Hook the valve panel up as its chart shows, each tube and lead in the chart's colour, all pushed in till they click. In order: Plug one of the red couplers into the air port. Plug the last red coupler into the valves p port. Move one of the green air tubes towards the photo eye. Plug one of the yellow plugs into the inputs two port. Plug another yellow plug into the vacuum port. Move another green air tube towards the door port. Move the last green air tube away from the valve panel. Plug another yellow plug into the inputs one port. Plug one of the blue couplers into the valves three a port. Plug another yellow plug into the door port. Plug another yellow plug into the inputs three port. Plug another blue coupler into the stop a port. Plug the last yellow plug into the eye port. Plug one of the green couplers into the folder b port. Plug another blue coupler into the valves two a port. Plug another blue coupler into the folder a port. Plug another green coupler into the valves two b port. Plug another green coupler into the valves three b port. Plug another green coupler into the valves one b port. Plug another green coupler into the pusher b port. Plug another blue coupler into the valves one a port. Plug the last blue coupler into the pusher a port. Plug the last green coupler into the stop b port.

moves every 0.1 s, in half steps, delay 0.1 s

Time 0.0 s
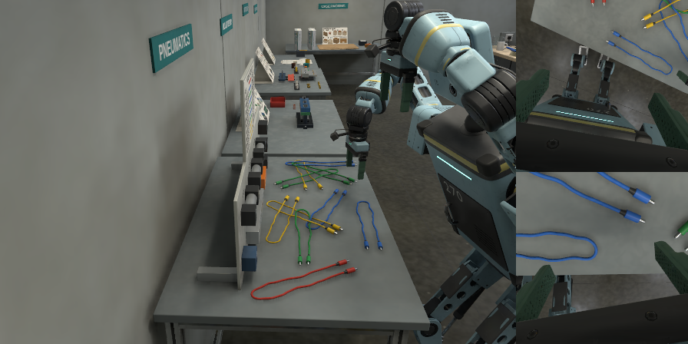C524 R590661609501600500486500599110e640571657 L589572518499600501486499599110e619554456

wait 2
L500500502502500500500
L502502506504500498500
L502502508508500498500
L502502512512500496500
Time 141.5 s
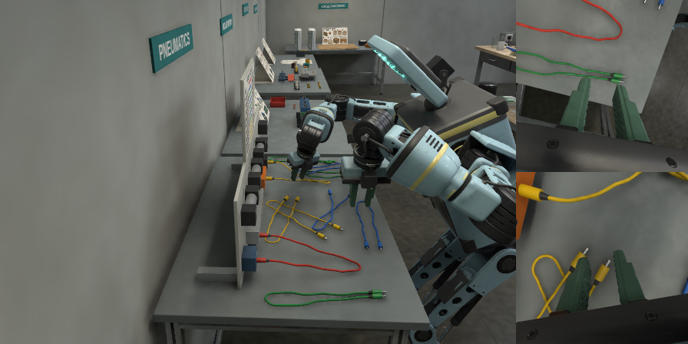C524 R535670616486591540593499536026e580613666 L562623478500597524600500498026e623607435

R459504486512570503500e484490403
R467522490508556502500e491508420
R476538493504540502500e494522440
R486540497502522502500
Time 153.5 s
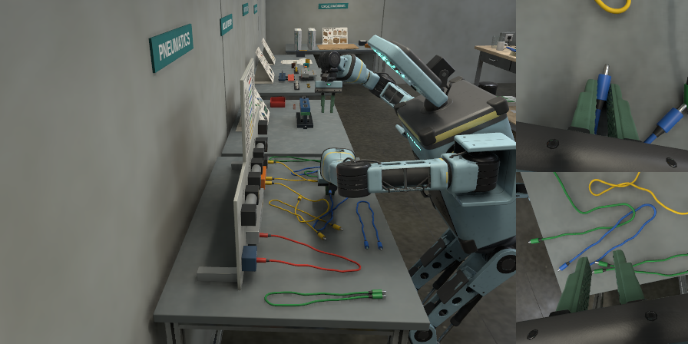C524 R574624683497597476400500509026e641604719 L571689624503586550600500494013e568626520

hold
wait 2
L500484500
L500460500
L496422498500496500500
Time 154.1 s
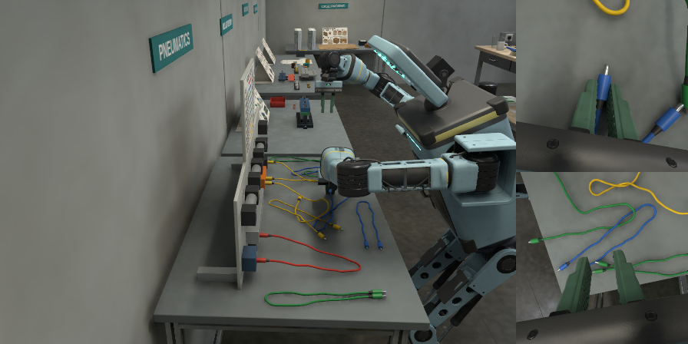C524 R574624683497597476400500509026e641604719 L571687624503587550600500494013e568625520

L491398490500490500500e497436484
L478400473500474500500e500426470
L463420454500456498500
R500500500 L446452437500438498500
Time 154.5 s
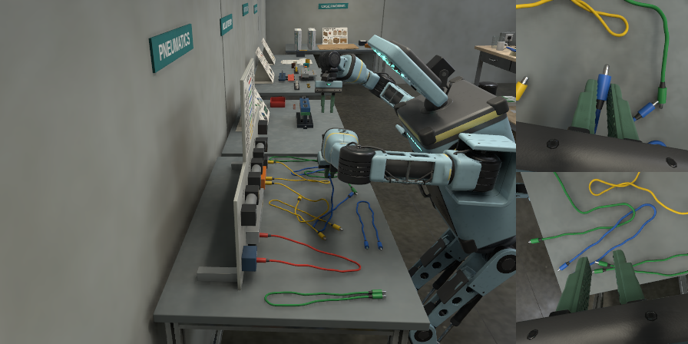C524 R574623683497597475400499509026e641604719 L567667620495586550600500509013e567613516

L437482424500424498500
L433496420500420500500e507470455
L431500420500418500500
L431500420500418500500
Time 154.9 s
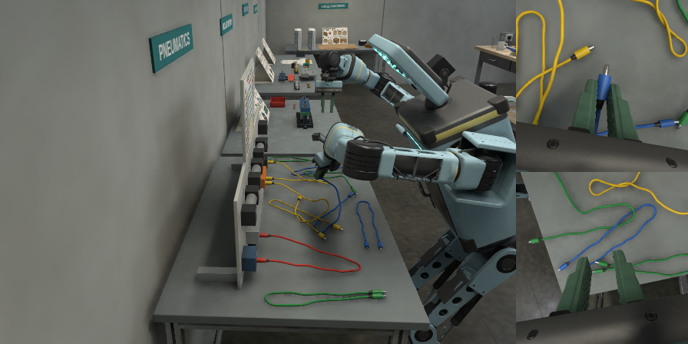C524 R574623683497597475400500509026e641604719 L553663603469586540580500560013e568605505

L433506420498418498500
L431512422498422500500e502494492
L430524428500428500500e500500500
L425542446500444500500
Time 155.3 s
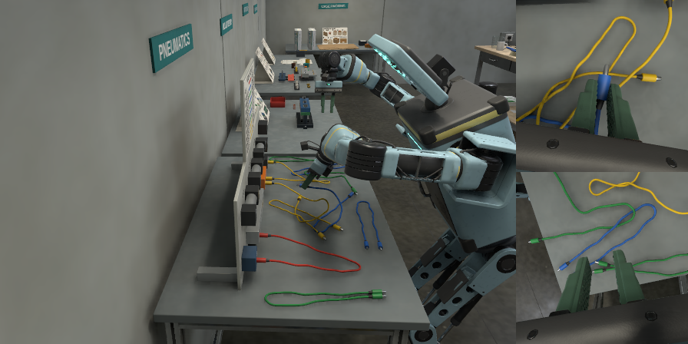C524 R574624683498597476400500509026e641604719 L538665586452586516532500595013e569603501

L424556466500462500500
L425554484498480500500
L430532498
L448516503
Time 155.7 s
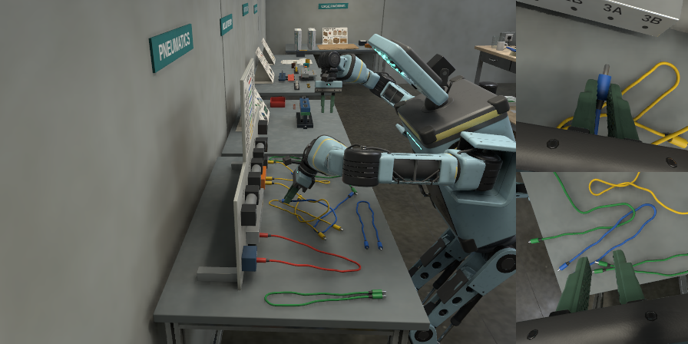C524 R574624683497597476400500509026e641604719 L521674580450586503507500600013e568610504

L468508504
L486504503
hold
hold
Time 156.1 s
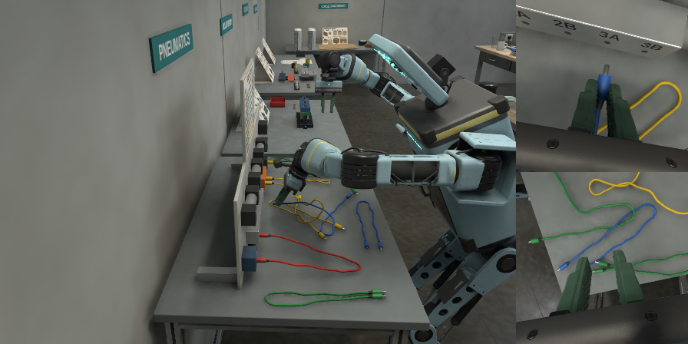C524 R574624683497597476400500509026e641604719 L515676580450586503507500600013e567613507

hold
hold
hold
L486496497
L476494493500498502500e498494504
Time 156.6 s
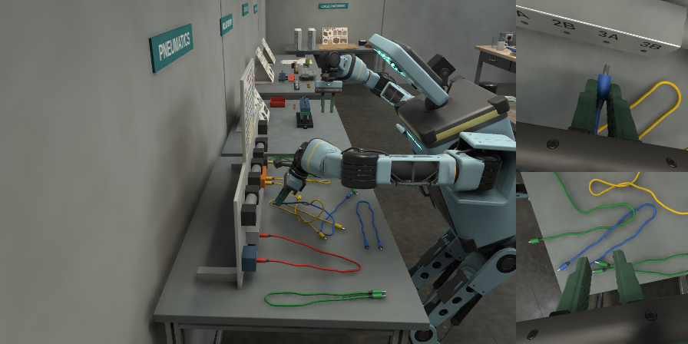C524 R574624683497597476400500509026e641604719 L516676581450586504507500600013e567613507

L476496495
L482500497
L482498499
L484506499
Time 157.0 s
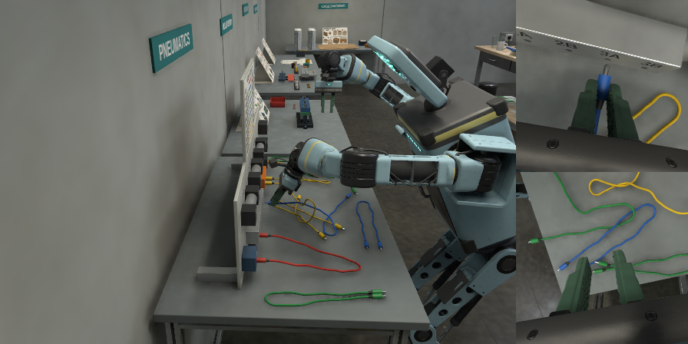C524 R574624683497597476400499509026e641604719 L511675580449586503506500600013e567612507

L484502501
L482498499500500502500
L476500499500500504500
L472500500500500506500
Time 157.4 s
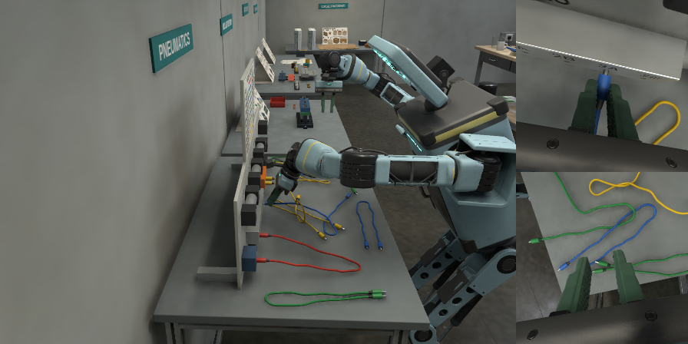C524 R574624683497597476400500509026e641604719 L508676580449586503507500600013e567613509

L476500499
L480500499
hold
hold
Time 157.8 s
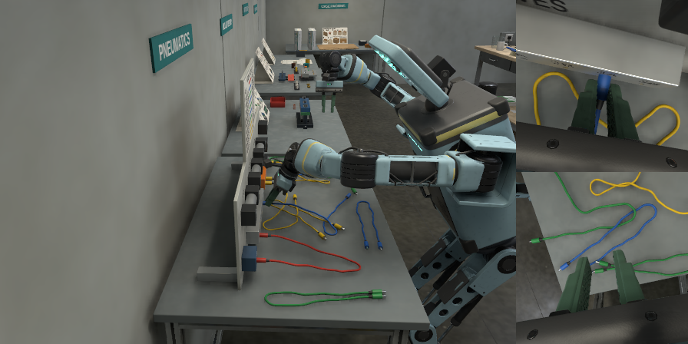C524 R574623683497597476400499509026e641604719 L507676580449586503507500600013e567614509

hold
hold
L492498498502500504500
L502498498502500500500
L504498498
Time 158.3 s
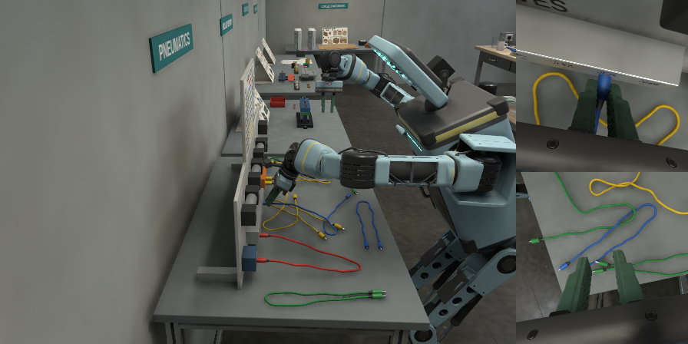C524 R574624683497597476400500509026e641604719 L507676580449586504507500600013e567614509

hold
hold
L504498500498500500515
L504498500498500500513
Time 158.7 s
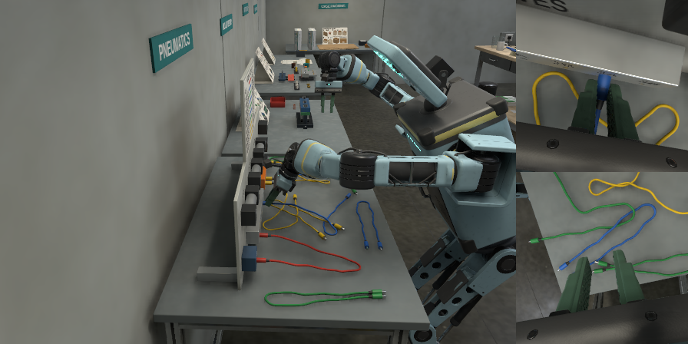C524 R574624683497597475400500509026e641604719 L507676580449586504507499600013e567614508

hold
hold
L506498500
L516492499e502484494
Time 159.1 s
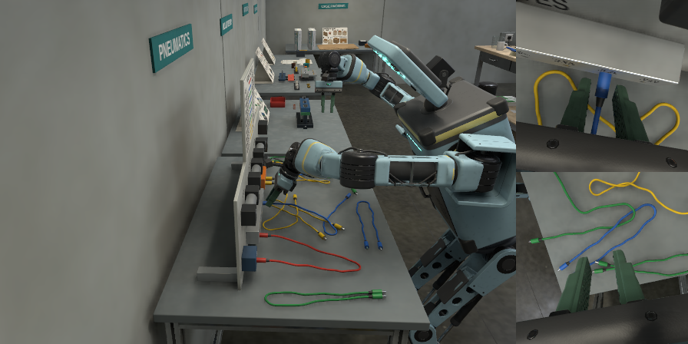C524 R574624683497597476400500509026e641604719 L507675580449586503507500600026e567614508

L534474494
L553452489500502500500
L561444474502510498500
L555450451500520494500
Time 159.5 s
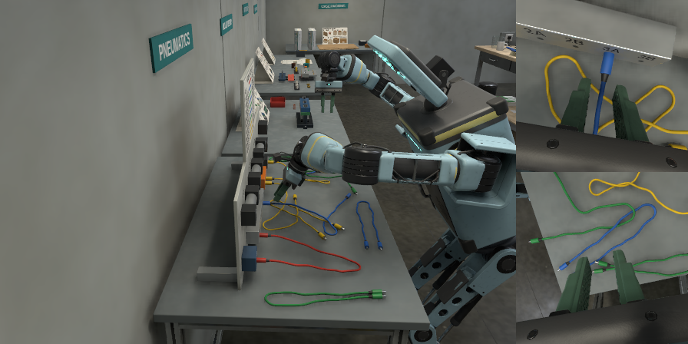C524 R574624683497597475400500509026e641604719 L516668578449586504509500600026e568608504

L548458427498530492500
L547460409498540492500e543474379
L544456399498544492500
L544454395498546492500
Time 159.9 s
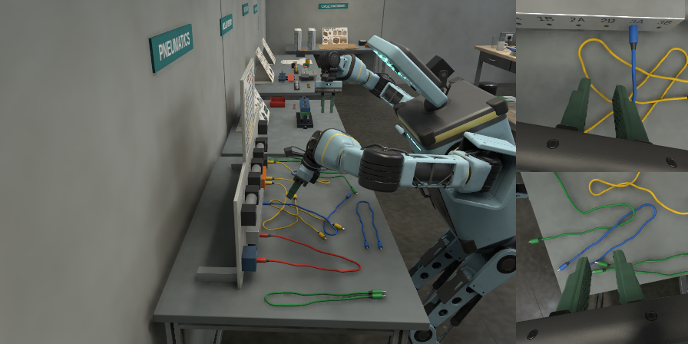C524 R574624683497597475400500509026e641604719 L527659561456588515533500594026e574602483

L544456395498546492500
L544456395496546492500
L544456395494546492500e579500413
L544456395494546492500
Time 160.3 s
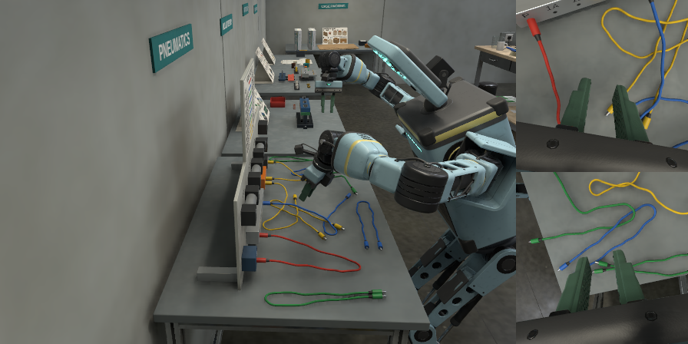C524 R574624683497597475400500509026e641604719 L536649538468591526563500578026e589602458

L546458395492546492500
L544458395492548494500
L542456395492548494500
L542456393492546494500
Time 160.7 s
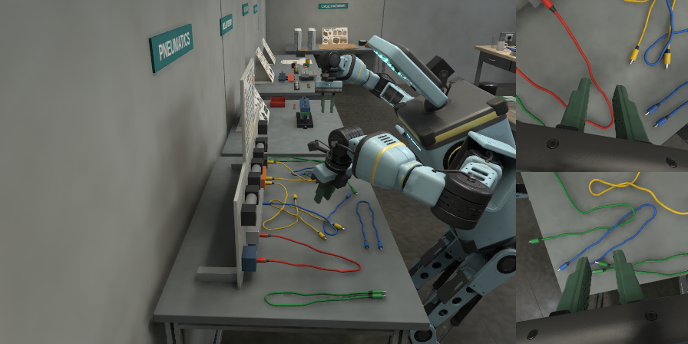C524 R574624683497597475400500509026e641604719 L546639516482594530586500552026e605604444

L544456393492546496500e556502471
L546456395492546496500
L542458399492544496500
L539462408492540498500
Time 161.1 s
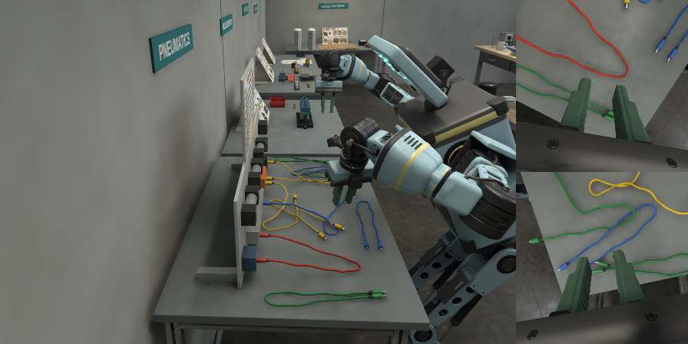C524 R574624683497597475400500509026e641604719 L556630493494596528598500520026e618605437

L530468426492532500500
L521478449494522500500
L510490471496514498500
L503496490
